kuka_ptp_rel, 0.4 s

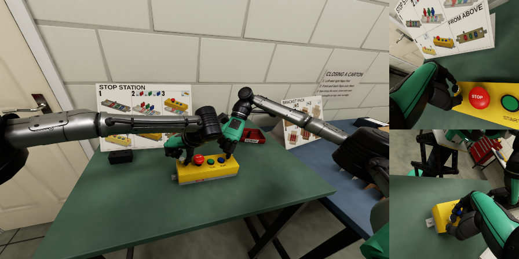R joints 90 64 -76 84 122 -104 -101, 451 -316 960, 1 1 -100, -59 81 0, 16, tips 16 25 124, 15 69 125, 7 43 74, -10 40 66, -21 40 59. L joints 112 -6 -100 85 71 -96 114, 476 -128 961, 0 0 -100, -90 -43 0, 16, tips 15 -25 124, 15 -69 126, 6 -43 74, -10 -40 66, -21 -40 59. Torso joints 226. Base. Camera 152 -34 1298, 78 -33 -53, -36 -93 5

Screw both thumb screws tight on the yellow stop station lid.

R: PTP_REL {A1 -0.07, A2 -0.12, A3 -0.02, A4 -0.25, A5 -0.08, A6 0.00, A7 -0.17}
R: GRIP(16.0)
L: PTP_REL {A1 -0.17, A2 -0.12, A3 -0.11, A4 -0.20, A5 -0.13, A6 0.11, A7 -0.02}
L: GRIP(16.8)
